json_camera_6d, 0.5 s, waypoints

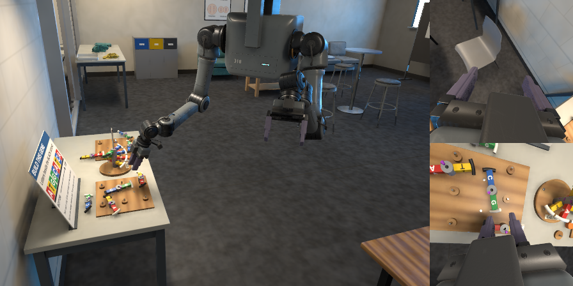R -394 108 1541, -45 82 35, -58 -56 59, 32. L 207 -14 957, -21 89 -41, -97 -13 22, 94. Base. Camera 854, 4 -91 -40
{"right": {"position": [-0.394, 0.108, 1.541], "rotation": [-0.684, -0.063, -0.727, -0.577, -0.564, 0.591], "gripper": 0.032}, "left": {"position": [0.207, -0.014, 0.957], "rotation": [-0.139, -0.443, -0.885, -0.967, -0.132, 0.218], "gripper": 0.094}, "base": [0.000, 0.000, 0.000]}

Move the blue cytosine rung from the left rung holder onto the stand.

{"right": {"position": [-0.415, 0.167, 1.540], "rotation": [-0.685, -0.065, -0.726, -0.576, -0.562, 0.594], "gripper": 0.032}, "left": {"position": [0.208, -0.014, 0.957], "rotation": [-0.139, -0.443, -0.886, -0.967, -0.133, 0.218], "gripper": 0.094}, "base": [0.000, 0.000, 0.000]}
